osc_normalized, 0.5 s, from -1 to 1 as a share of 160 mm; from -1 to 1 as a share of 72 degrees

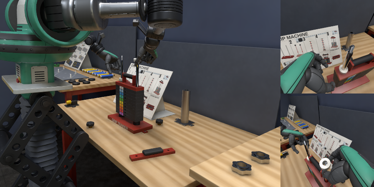R 438 -9 333, -28 52 -81, 87 50 2, 4, tips 15 33 123, 16 60 125, 7 44 68, -10 42 60, -21 40 55. L 431 194 262, -9 -52 -85, -99 0 10, 29, tips 15 -16 124, 15 -78 126, 6 -44 74, -10 -40 66, -21 -39 60. Base. Camera -227 -940 483, 57 78 -25, 81 -59 2

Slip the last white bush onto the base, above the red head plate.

[0.019, 0.006, -0.005, 0.000, 0.000, 0.000, 0.95, 0.000, 0.000, 0.000, 0.000, 0.000, 0.000, 0.000, 0.000, 0.000, 0.000, 0.000, 0.000, 0.000, 0.000, 0.000, 0.000, 0.000, 0.000, 0.000, 0.000, 0.000, 0.39, 0.000, 0.000, 0.000, 0.000, 0.000, 0.000, 0.000, 0.000, 0.000, 0.000, 0.000, 0.000, 0.000, 0.000, 0.000, 0.000, 0.000, 0.000]
